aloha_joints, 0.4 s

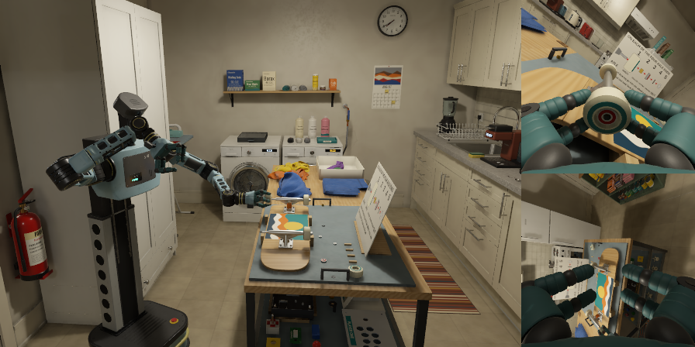R joints 111 59 -74 115 -109 86 33, 541 -227 392, 79 0 -61, -57 -36 -74, 30, tips 19 -23 109, 19 23 109, -19 23 109, -19 -23 109. L joints 36 52 -60 99 -38 -64 -131, 637 344 107, 93 37 0, 30 -74 60, 36, tips 19 25 111, 19 -27 113, -19 -26 111, -19 24 109. Torso joints 693. Base. Camera 1429 -1292 738, -45 85 -26, 89 46 -1
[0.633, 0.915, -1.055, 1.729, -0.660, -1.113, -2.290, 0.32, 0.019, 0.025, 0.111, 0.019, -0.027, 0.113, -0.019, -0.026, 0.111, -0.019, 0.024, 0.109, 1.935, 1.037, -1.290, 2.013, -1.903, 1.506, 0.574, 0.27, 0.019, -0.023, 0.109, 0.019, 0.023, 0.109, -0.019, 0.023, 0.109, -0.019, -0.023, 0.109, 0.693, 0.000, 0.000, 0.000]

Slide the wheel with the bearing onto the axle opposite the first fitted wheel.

[0.654, 0.896, -1.050, 1.680, -0.655, -1.079, -2.291, 0.19, 0.019, 0.018, 0.108, 0.019, -0.013, 0.107, -0.019, -0.012, 0.103, -0.019, 0.012, 0.103, 1.935, 1.039, -1.289, 2.014, -1.903, 1.504, 0.574, 0.27, 0.019, -0.023, 0.108, 0.019, 0.023, 0.109, -0.019, 0.023, 0.110, -0.019, -0.023, 0.109, 0.694, 0.000, 0.000, 0.000]
